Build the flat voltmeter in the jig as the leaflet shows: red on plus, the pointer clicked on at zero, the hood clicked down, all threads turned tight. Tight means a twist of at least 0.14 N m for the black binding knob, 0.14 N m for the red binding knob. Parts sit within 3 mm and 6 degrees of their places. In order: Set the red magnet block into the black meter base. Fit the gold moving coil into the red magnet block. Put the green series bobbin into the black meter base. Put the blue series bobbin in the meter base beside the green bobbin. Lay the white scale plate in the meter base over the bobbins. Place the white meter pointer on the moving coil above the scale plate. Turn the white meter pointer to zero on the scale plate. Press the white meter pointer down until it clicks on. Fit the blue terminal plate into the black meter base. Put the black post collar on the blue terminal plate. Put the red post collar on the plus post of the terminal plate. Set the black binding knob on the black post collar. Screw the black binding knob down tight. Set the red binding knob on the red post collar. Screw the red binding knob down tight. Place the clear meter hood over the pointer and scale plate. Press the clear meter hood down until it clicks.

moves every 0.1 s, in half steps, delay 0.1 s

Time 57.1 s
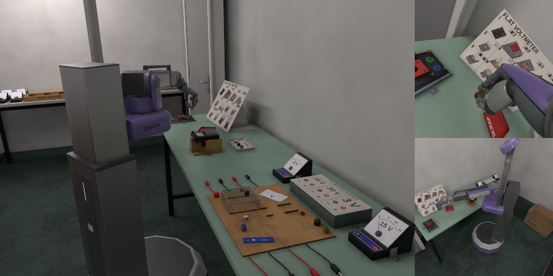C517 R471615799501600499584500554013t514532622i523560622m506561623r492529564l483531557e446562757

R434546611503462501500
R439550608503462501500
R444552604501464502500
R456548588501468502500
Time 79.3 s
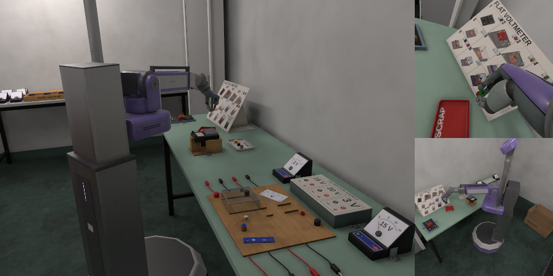C517 R503614773501600500565500576010t515535622i523561622m505560623r492529564l483531557e474561730

R430500617501476502500
R431504621503476501500
R433516620503476501500
R437530618503476501500
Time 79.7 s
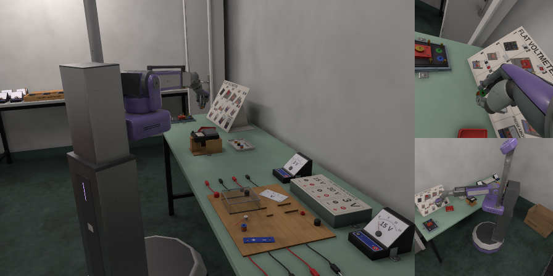C517 R488615797500600500551500586010t515535622i523561622m505560623r492529564l483531557e467563751

R441540617503478501500
R443546618503478501500
R445550612501478502500t499509496m500494497
R449552606500478500500
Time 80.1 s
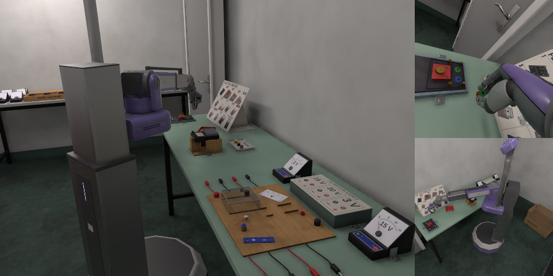C517 R476624821500600500537500593010t515535622i523561622m505560623r492529564l483531557e462571772

R457544594502482499500
R467536574503486501500
R477526552503490501500
R486516533503494501500
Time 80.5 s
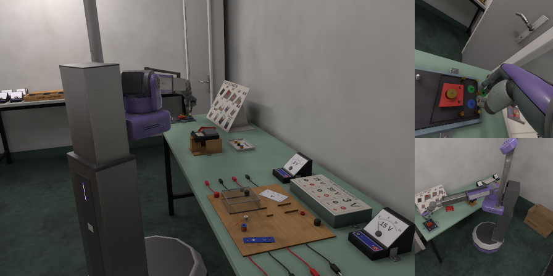C517 R467633839500600499526500597011t515535621i523561622m505560622r492529564l483531557e458578787

R493506514
hold
hold
hold
hold
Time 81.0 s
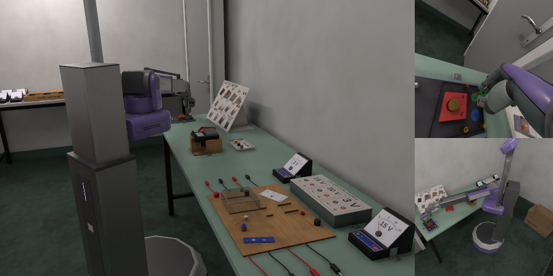C517 R466634842500600500524500597011t515535621i523561622m505560622r492529564l483531557e458580789

hold
hold
R500496496
hold
R500496496
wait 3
R499500498
R498504496499498498500
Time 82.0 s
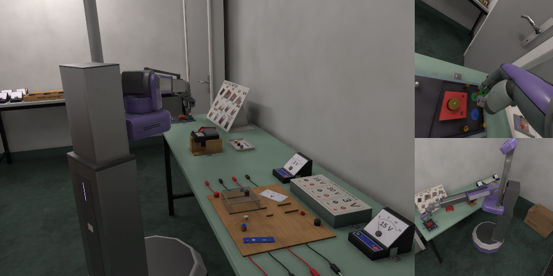C517 R466634841500600500524500597011t515535621i523561622m505560622r492529564l483531557e458580789

R498506496
R499506498500500500500
R499506498t499509498
R499504498
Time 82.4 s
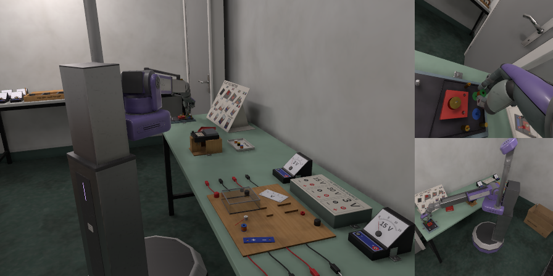C517 R466636841500600500524500597011t515535621i523561622m505560622r492529564l483531557e458581789

R501504497
R501506497
R501508497
R499506498
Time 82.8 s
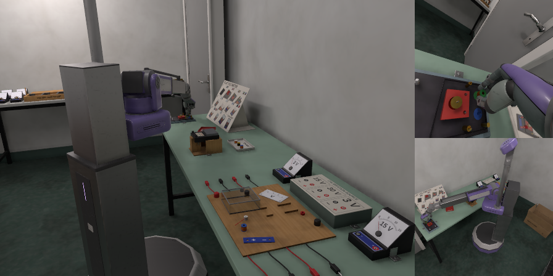C517 R466638841500600500524500597011t514535622i523560622m505560622r492529564l483531557e458583789

R499504498
R499502498
hold
R499498498
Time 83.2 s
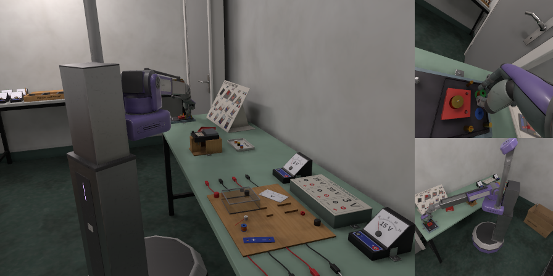C517 R466639841500600500524500597011t514534622i523560622m505560622r492529564l483531557e458584789

Rt500510496m501495498
hold
hold
hold
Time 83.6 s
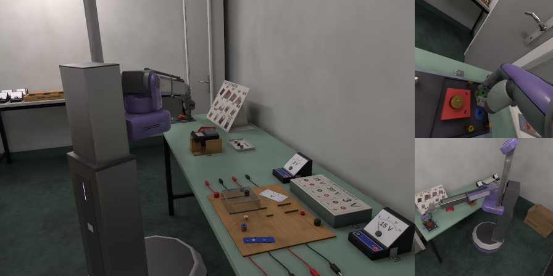C517 R466639841500600500524500597011t515535622i523561622m506560622r492529564l483531557e458584789

hold
Rt499508497m500496498
Rt500503499i500499500m500498500
Rt500499500i500501500m500501500r500500501
Rr500500499
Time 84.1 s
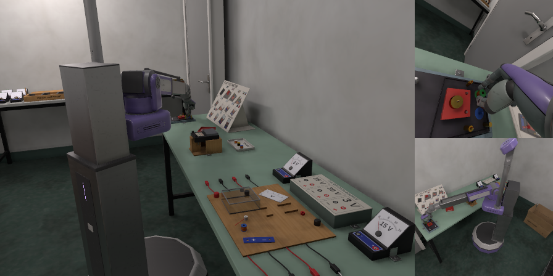C517 R466639841500600500524500597012t515534622i523561622m506561623r492529565l483531557e458584789

Ri500501500m500501500r500500499
Rt500499500i500501500m500502500r500500499
Rt500498500i500503500m500504500
Rt500496500i500505500m501506500
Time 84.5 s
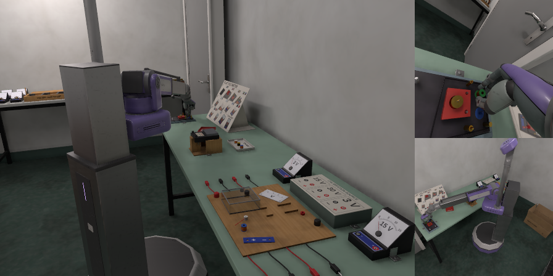C517 R466639841500600500524500597014t515532622i523562622m506561622r492529565l483531557e458584789

Ri500505500m501507501
Rt500498500i500506500m501507501
hold
R500496500i500506501m501505501
R500492500m501505502
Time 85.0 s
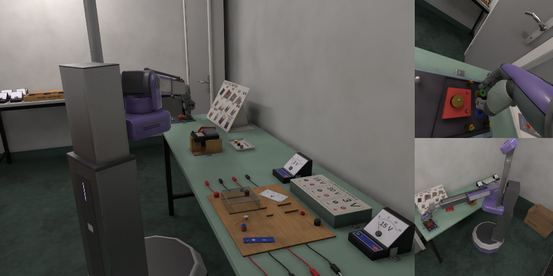C517 R465639841500600500524500597020t515529622i523564621m506565621r492529565l483531557e457584789

R501484502
R501472502i500505501
R503462501i500505501
R502456499
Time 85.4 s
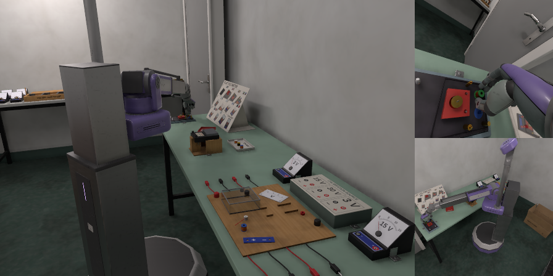C517 R465636841500600500524500597024t515529622i523568622m507568623r492529565l483531557e457580789

R501460497t500499500i500499500m499500500r500500503l500500502
R501468497i500497500m499498500l500500508
R501482497r499501509l500500505
Rt500499500l500501508
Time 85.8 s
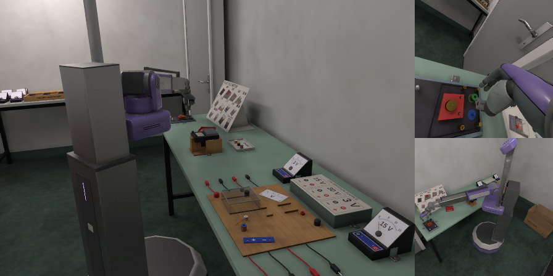C517 R466629841500600500524500597025t515528622i523568623m506568623r492529568l482531561e458574789

Rl500501505
Rr500502504l500501504
Rr500501503l500501502
Rl500501502
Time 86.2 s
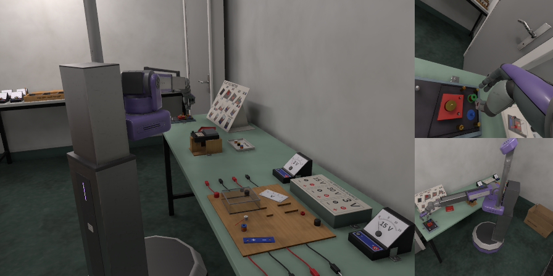C517 R466629841500600500524500597025t515528622i523567623m506567623r491531577l482532567e458574789

Rt500499500i500501500m500501500l500500504
R503494488500504500500t500497500i500503500m500503500r500501501
R507490477500510500500l500500502
R515482456500518500500
R524478437500526500500
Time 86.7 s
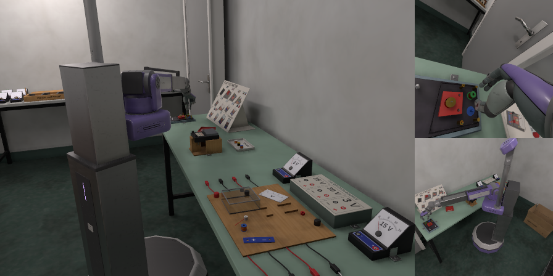C517 R467627837500600500530500595030t514525622i523570623m506570623r491532578l482532570e457573785

R535470412500536500500l500500501
R543464395500546500500
R551462383500552500500
R553464378499554498500
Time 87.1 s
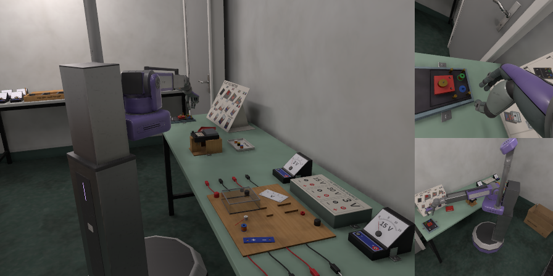C517 R476621817499600501557500582030t515525622i523570623m506570623r491532579l482532571e457567767

R554468375497554499500
R555472374497554499500
R560480374497552499500
R560490374499552498500
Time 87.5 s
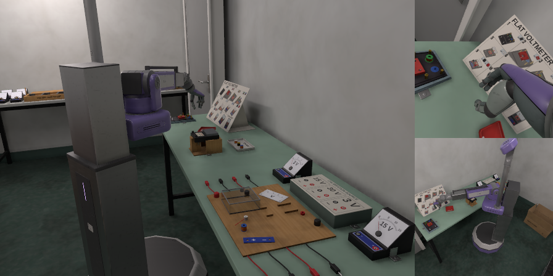C517 R487616792500600500583500555031t515525622i523570623m506570623r491532579l482532571e459563749

R564496373500552500500
R564498373498550501500
R566500374497548499500
R566500374497546499500
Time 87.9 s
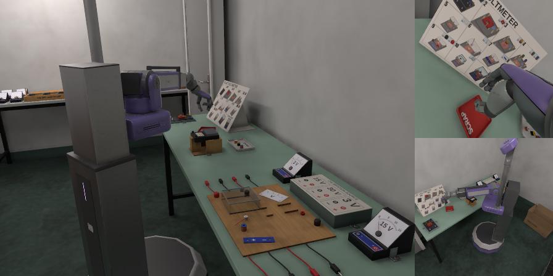C517 R500615766500600501597500523031t515525622i523570623m506570623r491532579l482532571e465562732

R567500376497544499500
R568498378497542499500
R570498379497542499500
R574500377498540501500
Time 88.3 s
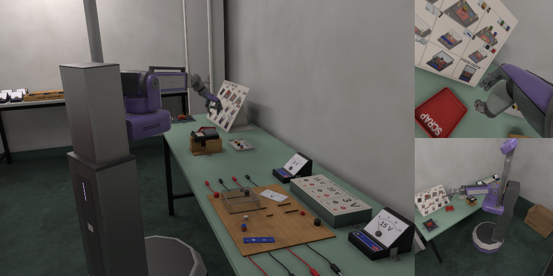C517 R514615741500600500600500493031t515525622i523570623m506570623r491532579l482532571e474562718

R575500379498538501500
R575500379497538499500
R574500381499536498500
R575500379499536498500
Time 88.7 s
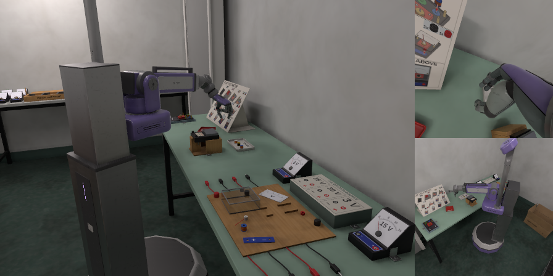C517 R529615717500600501594500467031t515525622i523570623m506570623r491532579l482532571e486562703

R573500380498534501500
R572500378498534501500
R568500378497532499500
R564500373497530499500
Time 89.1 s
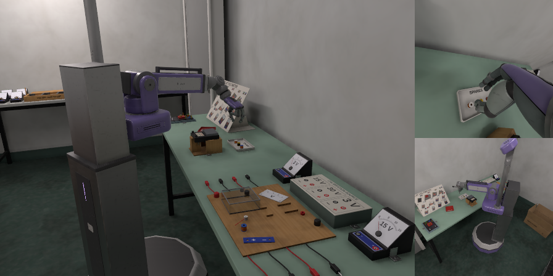C517 R544615692499600501584501445031t515525622i523570623m506570623r491532579l482532571e499562688

R558500371497528499500
R553498369499526498500
R548500367499526498500
R542500365498524501500
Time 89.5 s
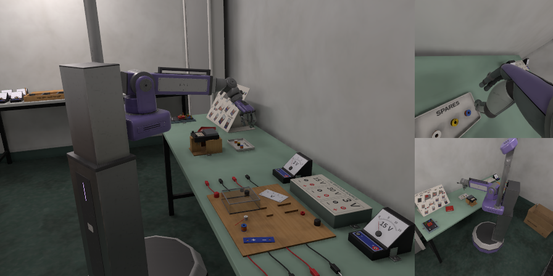C517 R555615666500600501572501431031t515525622i523570623m506570623r491532579l482532571e510562671

R535500364498524501500
R528500362497522499500
R521500361497522499500
R514500360497522499500
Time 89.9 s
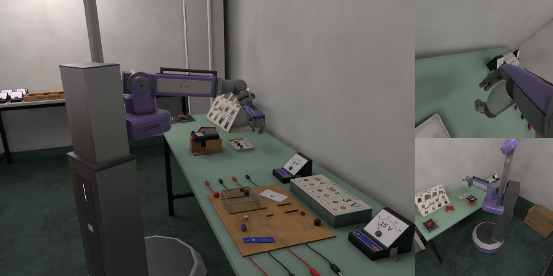C517 R561615638500600500560501420031t515525622i523570623m506570623r491532579l482532571e517562652

R508500361500522500500
R501500359498522501500
R492498359497522499500
R483498359497524499500
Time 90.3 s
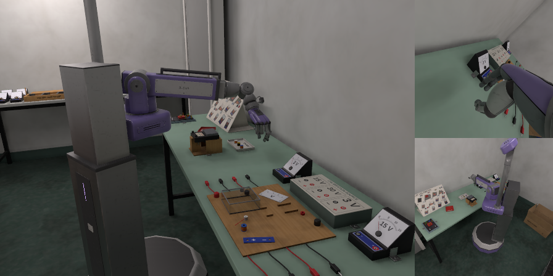C517 R561615610500600501547501412031t515525622i523570623m506570623r491532579l482532571e520562631

R475500362498524501500
R470500364498524501500
R464504367498524501500
R458508368498526501500
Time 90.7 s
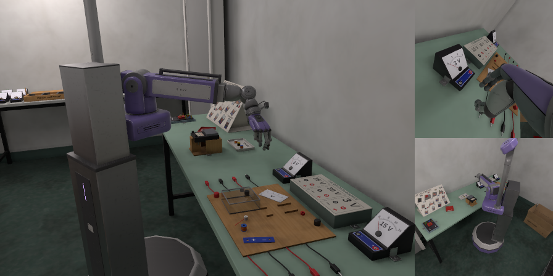C517 R555615582500600501531501405031t515525622i523570623m506570623r491532579l482532571e518562611

R454512367498528501500
R453514370498530501500
R453518370498534501500
R451520371498536501500
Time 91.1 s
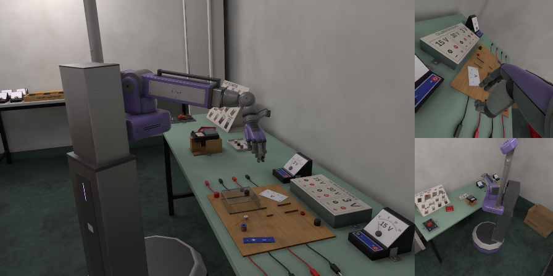C517 R546618555500600501510501401031t515525622i523570623m506570623r491532579l482532571e516564591

R451520371498538501500
R453520370498538501500
R454522367498540501500
R456524368498542501500
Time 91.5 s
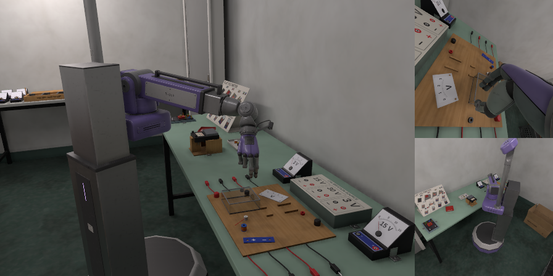C517 R536623528500600501483501401031t515525622i523570623m506570623r491532579l482532571e516568569

R459524369498544501500
R463524368498546501500
R466526371498546501500
R469526373498544501500
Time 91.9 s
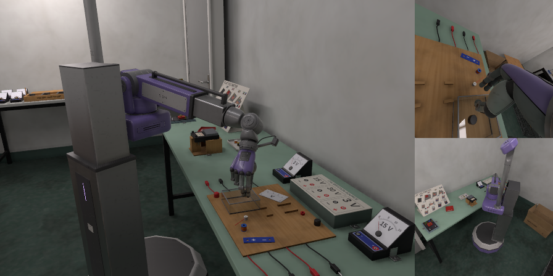C517 R528628502501600501453501412031t515525622i523570623m506570623r491532579l482532571e519573544

R474524389498538501500
R481520408498532501500
R487514436498524501500
R490508458499516503500
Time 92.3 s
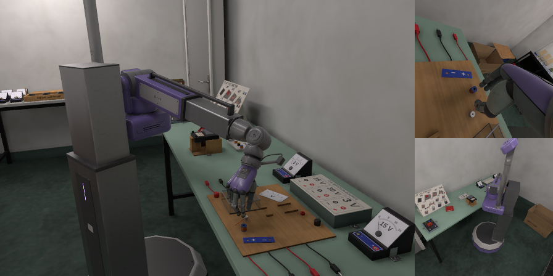C517 R524632482501600501434501425031t515525622i523570623m506570623r491532579l482532571e522577523

R495504478
R499500492498502501500
hold
hold
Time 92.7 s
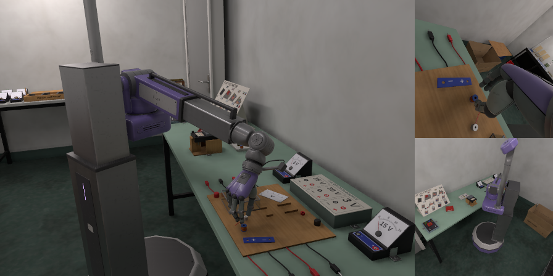C517 R523633479500600500431500427031t515525622i523570623m506570623r491532579l482532571e523578520

hold
hold
R500498504
R499500507
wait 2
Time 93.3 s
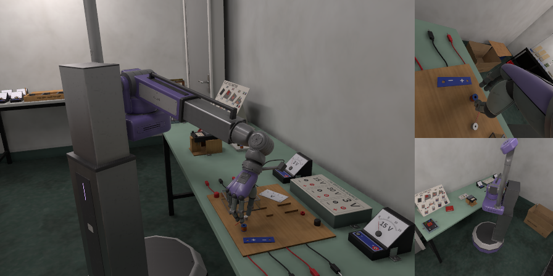C517 R523633480500600500431500427031t515525622i523570623m506570623r491532579l482532571e523578521

hold
R501502502
R501510502
R502520504
R501528502
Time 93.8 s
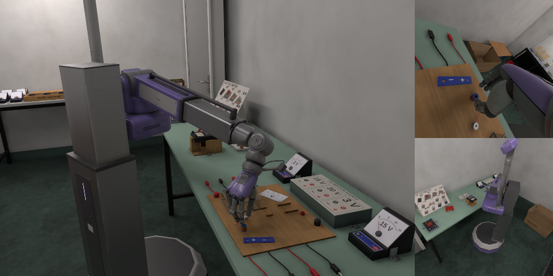C517 R523635480500600500431500427031t515525622i523570623m506570623r491532579l482532571e523580521

R501530502
R499528503
R499518503
R499508503
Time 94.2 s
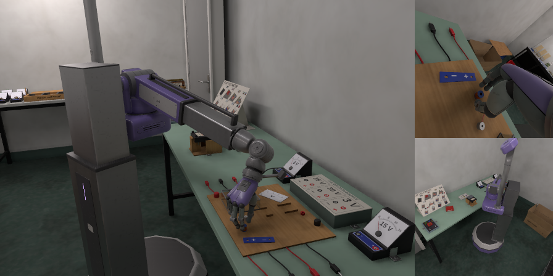C517 R523641480500600500431500427031t515525622i523570623m506570623r491532579l482532571e523585521

hold
hold
R501498502t500501500i500499500m500497500
Rt500505500i500495500m500494500
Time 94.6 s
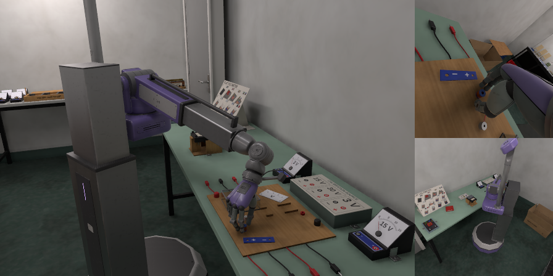C517 R523642480500600500431500427030t515525622i523570623m506570623r491532579l482532571e523586521

hold
Rt500504500i500495500m500494500
Rt500504500i500495500m500494500
Rt500504500i500495499m500494499
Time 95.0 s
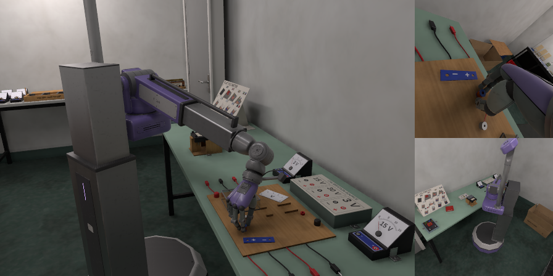C517 R523642480500600500431500427018t515530622i523564623m506562623r491532579l482532571e523586521

Rt500504500i500495499m500494499
Rt500504500m500495500
Rt500499500m500501500
Rm500501500
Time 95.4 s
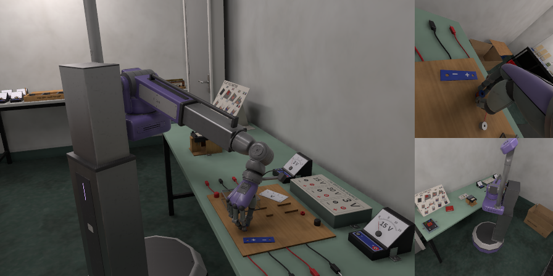C517 R523642480500600500431500427012t515532622i523560622m506558624r491532579l482532571e523586521

hold
hold
hold
Rt501505499i500503501m500497499r500499499l501500500
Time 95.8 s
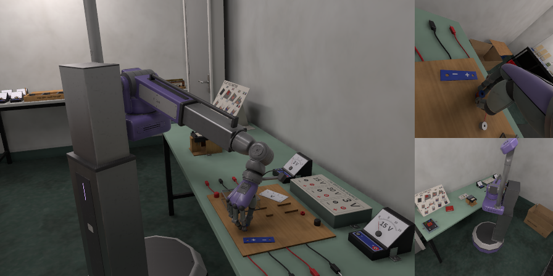C517 R523642480500600500431500427014t515531622i523560622m506559623r491532579l482532571e523586521

Rt501510497i500501500m500495498r500499496l501500498
Rt501514496i499498499m500493497l502499496
Rt500507498i500498500m500495498r500499496
R498494501m499494498r500499496l502499496
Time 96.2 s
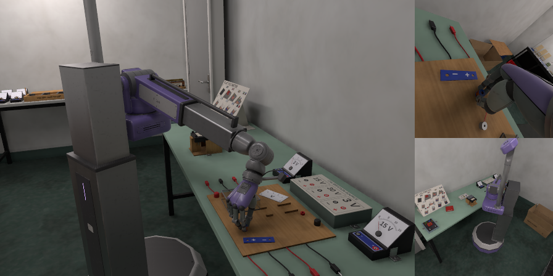C517 R523642480500600500431500427010t516535621i523562622m507559623r491531575l483531567e523586521

R498490501r500499496l501499496
R499480503i499497499r500499496l501499496
R501474502r500499496l501500496
R501474502r500499496
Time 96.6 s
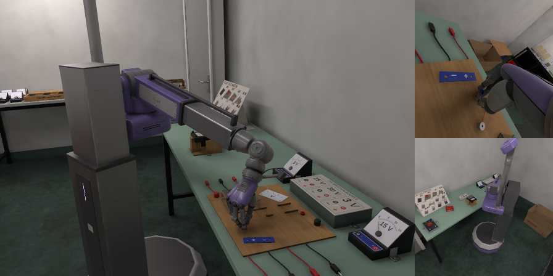C517 R523639480500600500432500427010t516534621i523561622m506558623r492530571l483530562e523583521

R501482502i500499500r500499496l501500498
R499490503r500499496l500500498
hold
Rt499506498i500498499r500500496l500501499
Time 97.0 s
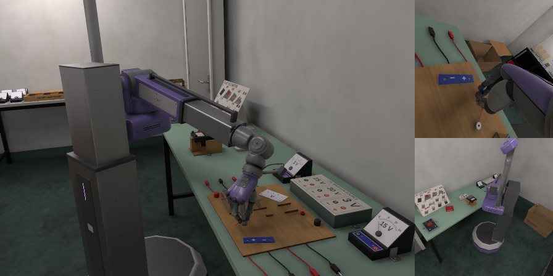C517 R523637480500600500431500427010t516534621i523561623m506558623r492528567l483530559e523581521

Rt499508498i500497499m500494497
hold
hold
R503492512500498500500
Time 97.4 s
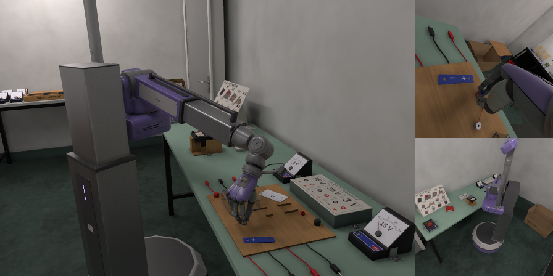C517 R523637480500600500431500427010t515534622i524560622m506558623r492529566l483531558e523581521

R506486528500492500500
R510478551499484498500
R513470569499476498500
R519464592500468500500
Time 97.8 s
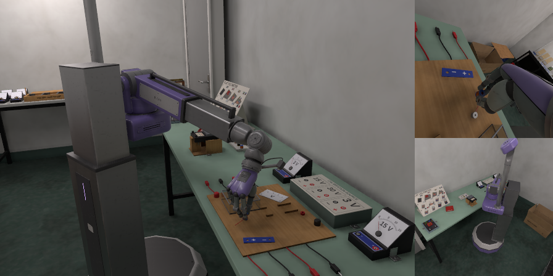C517 R525633489500600500439500421010t515534622i524560622m506558623r492529566l483531558e521578531

R525460609500462500500
R531460622500460500500
R535464627502458499500t499509497m500493498r500500497l501500500
R538470630502458499500t499510496i499497499m500493497
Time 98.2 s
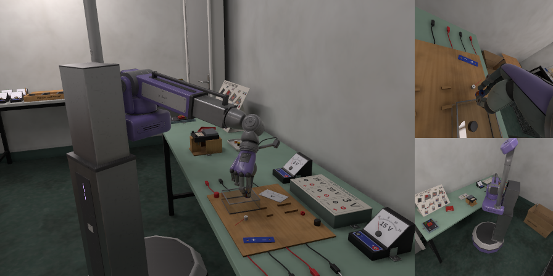C517 R531625512500600500464500407010t515535622i524560622m506558623r492529565l483531558e518571555

R540472629502460499500t499511496i499496500m500492497
R543474630500460500500
R545476629500462500500
R546478626502464499500
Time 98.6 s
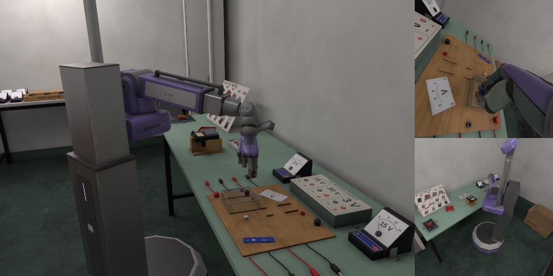C517 R540620539500600499491499400009t515535622i523560622m506558623r492529564l483531557e516566579

R548478626502464499500
R550478627502466499500
R549480629502468499500
R547484628503472501500
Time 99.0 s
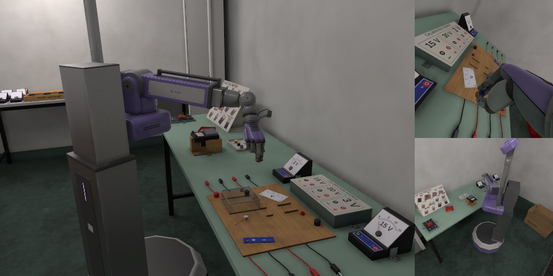C517 R549616565500600499515499401009t515535622i523560622m506558623r492529564l483531557e517562599

R546486631503474501500
R541490631502476499500
R536494633502476499500
R529498634502476499500
